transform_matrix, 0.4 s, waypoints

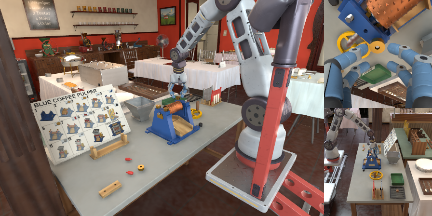R 822 -122 190, 19 -17 -97, 65 76 0, 32, tips 18 -24 147, 18 24 147, -18 24 146, -18 -24 147. Base. Camera 107 699 550, 67 -64 -38, -70 -71 -3
matrix: -0.735 0.651 0.191 0.822 0.630 0.759 -0.166 -0.122 -0.253 -0.002 -0.968 0.190; gripper: 0.032; thumb: 0.018 -0.024 0.147; index: 0.018 0.024 0.147; middle: -0.018 0.024 0.146; ring: -0.018 -0.024 0.147
base: 0.000 0.000 0.000

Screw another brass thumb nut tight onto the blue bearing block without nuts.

matrix: -0.967 0.012 0.254 0.826 0.011 1.000 -0.006 -0.112 -0.254 -0.003 -0.967 0.189; ring: -0.018 -0.023 0.146
